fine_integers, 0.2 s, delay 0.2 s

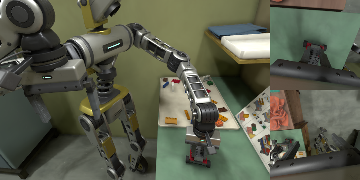R 289 -340 400, 0 0 -100, -81 -59 0, 110. L 511 -27 63, 0 0 -100, -95 -31 0, 30. Base. Camera 587 -455 609, -56 66 -51, 80 60 -10
28945,-33988,40016,27935,-14292,6,11000,51093,-2712,6304,25380,-18479,-16,3006,0,0,0

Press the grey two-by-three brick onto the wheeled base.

28942,-33990,40017,27936,-14290,7,11000,51143,-2739,5888,25379,-18487,-10,2017,1,0,0
